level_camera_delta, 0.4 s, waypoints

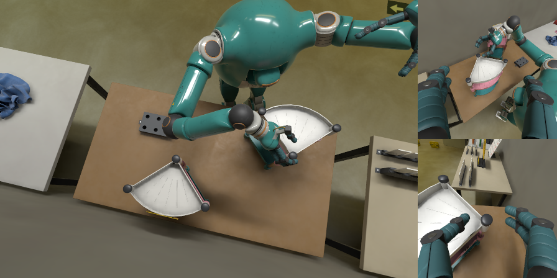R 268 773 134, 77 55 -32, -24 -22 -95, 63, tips 0 -40 146, 12 39 147, -12 40 146. L 459 570 363, -60 58 -55, -67 0 74, 126, tips 0 75 145, 12 -74 147, -12 -74 147. Base. Camera 1208, -1 98 22, 100 1 0

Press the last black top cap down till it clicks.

R506436496500500500506t500498500i500504500m500503500 L500500500499501499500 B500500500
